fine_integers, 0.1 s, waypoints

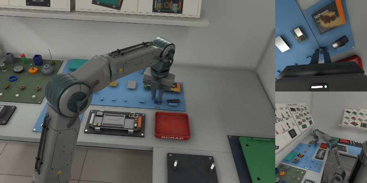R 409 -384 20, 0 0 -100, -50 -87 0, 15. Base. Camera -253 -221 666, 73 -9 -67, -10 -99 3
40855,-38397,2012,30337,-8142,-44,1523,0,0,0

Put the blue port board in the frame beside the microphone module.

40863,-38406,1502,30380,-8010,18,1523,90,0,11
